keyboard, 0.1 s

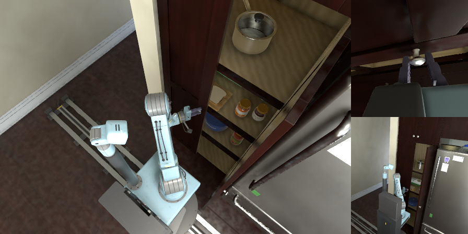R 127 1184 633, 95 0 30, 0 -100 -1, 30. Base. Camera 2069, -1 89 45, 100 1 0

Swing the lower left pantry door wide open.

> a6 s6 e1 x30
